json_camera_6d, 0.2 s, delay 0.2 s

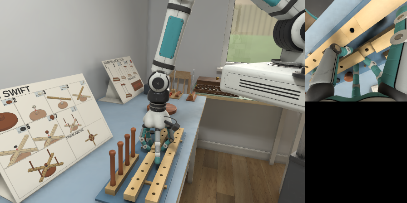R 12 169 774, -4 95 30, -96 -12 26, 40, tips 0 -27 147, 113 -37 129, 16 23 147, -17 23 146, -112 -37 130. Camera 428, 4 -95 -31
{"arm": {"position": [0.012, 0.169, 0.774], "rotation": [-0.288, 0.279, -0.916, -0.957, -0.124, 0.263], "gripper": 0.040, "thumb": [0.000, -0.027, 0.147], "index": [0.113, -0.037, 0.129], "middle": [0.016, 0.023, 0.147], "ring": [-0.017, 0.023, 0.146], "little": [-0.112, -0.037, 0.130]}}

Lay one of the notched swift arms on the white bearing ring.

{"arm": {"position": [0.012, 0.169, 0.774], "rotation": [-0.288, 0.279, -0.916, -0.957, -0.124, 0.263], "gripper": 0.017, "thumb": [0.000, -0.012, 0.141], "index": [0.111, -0.036, 0.131], "middle": [0.009, 0.012, 0.143], "ring": [-0.010, 0.014, 0.143], "little": [-0.112, -0.036, 0.130]}}
